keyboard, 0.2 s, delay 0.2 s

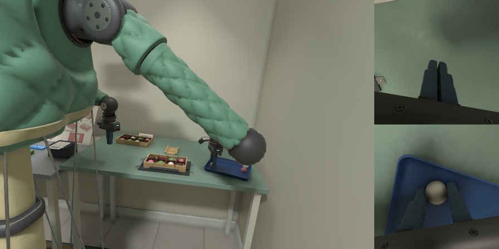R 196 510 1086, 0 100 0, -18 0 98, 31. L -396 419 1065, 0 100 0, -90 0 44, 2. Base. Camera 541, 2 26 97, 100 -9 0

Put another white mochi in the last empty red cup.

R> a26 r20 w1 q3 x1 L> z4
